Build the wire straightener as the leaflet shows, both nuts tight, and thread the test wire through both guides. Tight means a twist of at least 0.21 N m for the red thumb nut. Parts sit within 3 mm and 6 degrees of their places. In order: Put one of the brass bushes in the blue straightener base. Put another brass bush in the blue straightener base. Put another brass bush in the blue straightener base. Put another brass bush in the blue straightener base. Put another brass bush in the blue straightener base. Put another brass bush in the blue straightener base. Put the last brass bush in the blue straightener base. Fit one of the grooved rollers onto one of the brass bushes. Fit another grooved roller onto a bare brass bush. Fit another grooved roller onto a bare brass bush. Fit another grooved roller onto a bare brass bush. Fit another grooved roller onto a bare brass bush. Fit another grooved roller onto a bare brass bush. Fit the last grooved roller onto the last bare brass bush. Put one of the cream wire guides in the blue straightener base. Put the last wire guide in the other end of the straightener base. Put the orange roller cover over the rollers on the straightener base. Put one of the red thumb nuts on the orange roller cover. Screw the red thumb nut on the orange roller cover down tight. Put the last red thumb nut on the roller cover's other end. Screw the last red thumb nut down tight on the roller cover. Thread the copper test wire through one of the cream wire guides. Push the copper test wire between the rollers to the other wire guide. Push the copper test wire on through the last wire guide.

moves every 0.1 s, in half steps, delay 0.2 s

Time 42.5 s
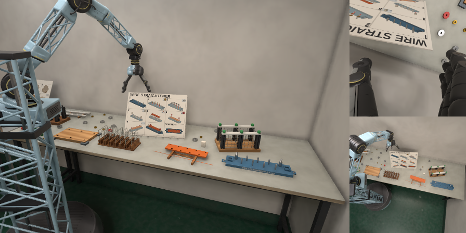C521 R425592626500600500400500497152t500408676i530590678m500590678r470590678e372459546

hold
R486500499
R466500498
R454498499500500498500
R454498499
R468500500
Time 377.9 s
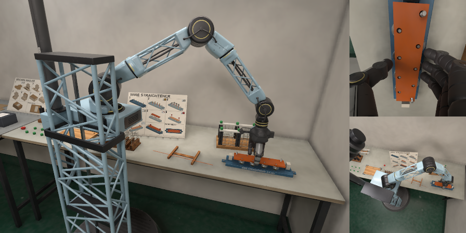C521 R605644492501600500528499596068t500453676i530545678m500544678r470544678e522493509

R456470497
R464488498e482474507
R480498501
hold
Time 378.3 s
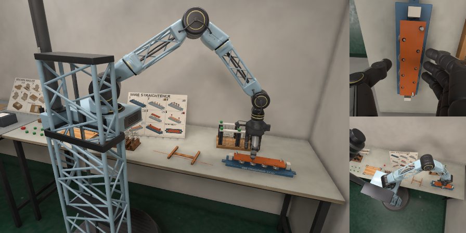C521 R596636492502600500528500596070t500453676i530546678m500546678r470545678e516484510

hold
hold
Rt500499500
Rt500493502i500511501m500507502r500512501
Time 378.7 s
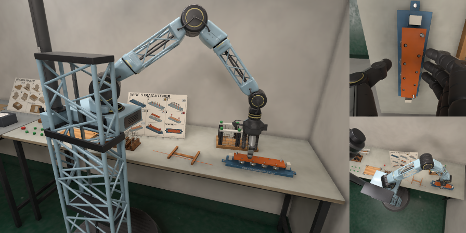C521 R595636492501600500528500596070t500453676i530546678m500546678r470546678e516484510

Rt500480504i500532501m500521503r500534500
Rt500464502i500553495m500535501r500563488
Rt500463498i500556484m500534498r500555485
Rt500477497i500540482m500524497r500537483
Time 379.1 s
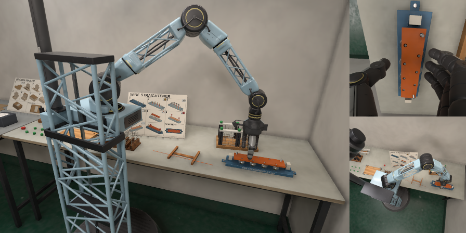C521 R595636492501600500528500596097t500440679i530568680m500560681r470569680e516484510

Rt500489498r500520486
Rt500492498i500511492m500504499r500512491
Rt500496499i500508494
R500496500t500500499i500506495m500498500
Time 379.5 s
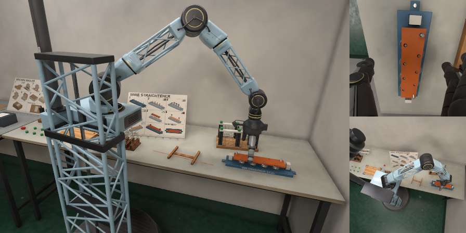C521 R595636492501600500528500596152t500411677i530617663m500591678r470620660e516484510

R498476500t500505500m500495500
R496450502t500508499m500492500
R492422505t500509499m500491499
R485406509500498500500t500510499m500490499
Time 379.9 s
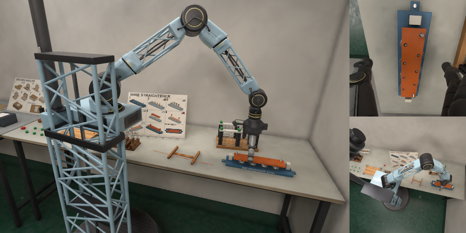C521 R595633492501600500528500596152t500411677i530624657m500586679r470625657e513480510

R473402516500494500500t500509499m500490499
R459404525500492502500t500507500m500490500
R448412533500492502500t500506500m500490500
R440422540500492502500t500506500m500489500e425442519
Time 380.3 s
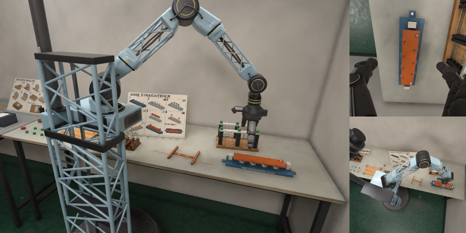C521 R590613495502600500525500597126t500423676i530624657m500573678r470625657e500467511

R431434546500492502500t500507499m500489500e421446519
R423442551498492502500t500508499m500489500
R417452553498492502500t500508500m500489500
R415460557500492502500t500508500m500489500
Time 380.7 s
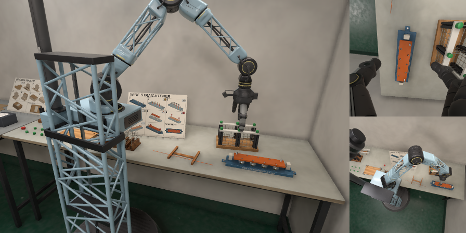C521 R577597504502600500519500598106t500431676i530624657m500560678r470625657e483454514

R413470558500492502500t500509500m500489500
R411476558500492502500t500509500m500489500
R410480560500490502500t500510500m500489500
R410484560500490504500t500509500m500488500
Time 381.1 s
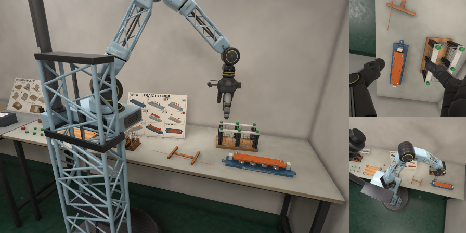C521 R558589516502600500513500599083t500440676i530624657m500546678r470625657e465445514

R410488558500492504500t500509500m500495500
R410492558500492502500t500510500m500495500
R410494560500490502500t500511500m500496500
R410496560500490502500t500512500
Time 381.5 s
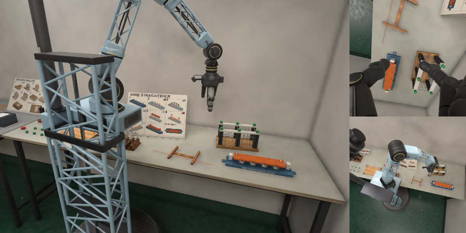C521 R538585529502600500506500600062t500450676i530624657m500535678r470625657e450439512

R410500560500490502500t500507500m500500501
R410500560500490502500t500505499i500498502m500491498r500498501
R410500560502492502500t500501500i500501500m500499500r500499500
R410500560502492502500t500504500m500501500r500501499
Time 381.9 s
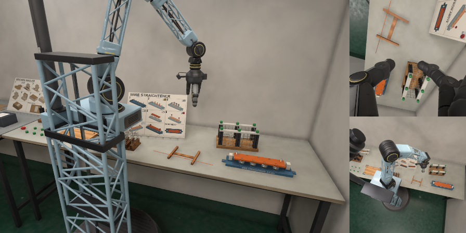C521 R518585542502600499498501600048t500461676i530624657m500532678r470625657e439436509

R410500560500490502500t500505499i500499501m500496499r500501500
R410500560500490502500t500511497i500495504m500484495r500496504
R410498560502490502500t500501500i500501499m500502500r500500501
R413500554502490502500t500499501i500504496m500508502r500501499
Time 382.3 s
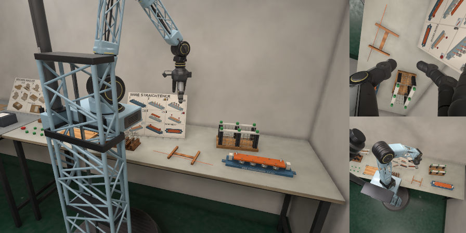C521 R498585555502600499491501600038t500465675i530623659m500527677r470625657e430434506

R446500534i500505496
R483500511i500505496
Rr500503497
Ri500501499
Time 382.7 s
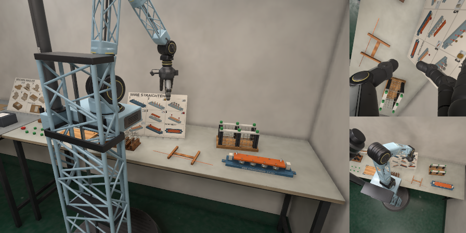C521 R484585564502600500486500599041t500467675i530623659m500531678r470622659e427433505

R494500504i500501498
R461500525500496502500
R425500545500492502500i500503497
R407500556500490500500
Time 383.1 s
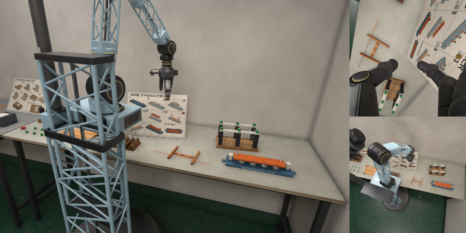C521 R483585565501600500486500599042t500466676i530622660m500531678r470622659e426433505

R405500556500490500500
R405500554500490502500
R403500550500490502500
R401498546502490502500i500504496
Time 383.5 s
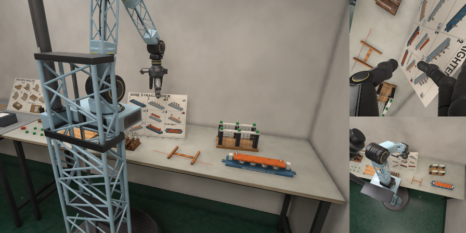C521 R463585576501600500479501598042t500466676i530622660m500531678r470622659e423433506

R400498540502490502500
R398500533500490502500
R393500525500492502500
R391500517502492502500
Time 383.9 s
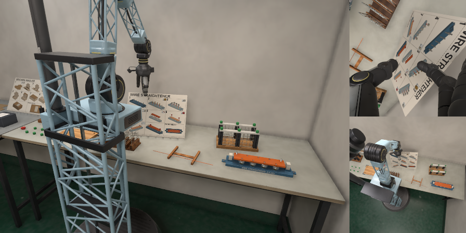C521 R441585586501600500472501596042t500466676i530622660m500531678r470622659e420433507

R392500511502490502500
R392500507500490504500
R392502507500492504500
R394514503500492502500
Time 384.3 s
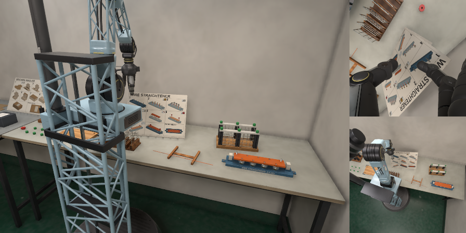C521 R418585589502600500465500594042t500466676i530622660m500531678r470622659e417433508

R400530502500490502500
R414556503500490502500
R430578502500492504500
R448592501500492504500
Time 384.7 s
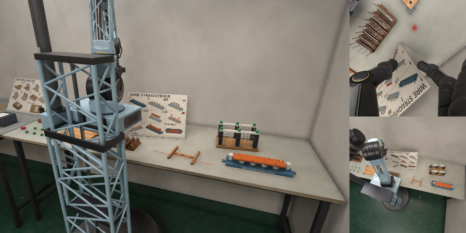C521 R396589590501600500459500591042t500466676i530622660m500531678r470622659e414435517

R462600500500492502500
R472604500502492502500
R480608501502492502500
R488608499502492502500
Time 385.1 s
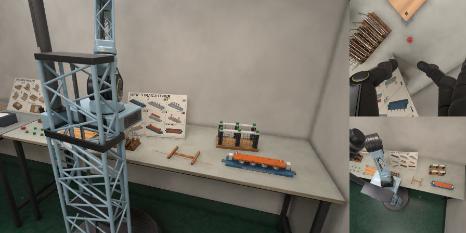C521 R385610590501600499453501588042t500466676i530622660m500531678r470622659e410442541

R492608501502492502500
R496604500502494500500
R498598500502496500500
R500578498
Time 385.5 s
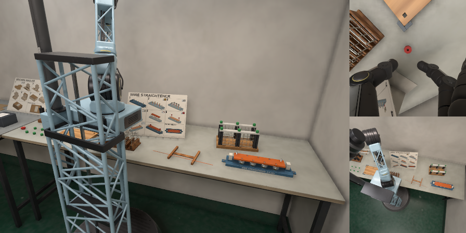C521 R382633590500600500448500586042t500466676i530622660m500531678r470622659e400456563

R504556500
R504528500
hold
hold
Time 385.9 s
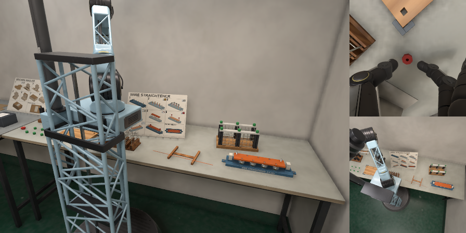C521 R382648590500600500447500585042t500466676i530622660m500531678r470622659e391465573

R502498500500500500500
hold
R500506500500494500500t500503500i500503497m500497500r500502498
R502514500500482500500t500506500m500493500
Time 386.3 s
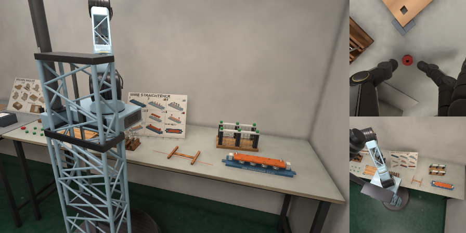C521 R382649590500600500447500585042t500466676i530622660m500531678r470622659e391465573

R502522502500474500500t500509500m500490500
R504524502500470500500t500511500m500489500r500503497
R504522500500476500500t500501500m500499500
R504520500500488500500t500504499i500502498m500493498r500502498
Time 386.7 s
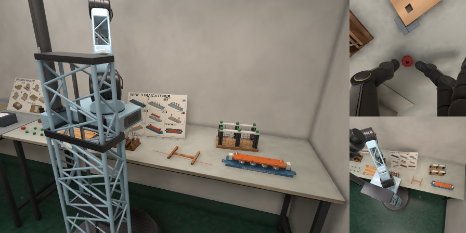C521 R382652590500600500435500576027t500473676i530621660m500524678r470621660e390469577

R504518500t500502500i500504497m500496499r500504497
Rt500506499i500502498m500490498r500502498
Rt500506499i500499501m500489497r500498501
Rt500507498i500494505m500488496r500494505
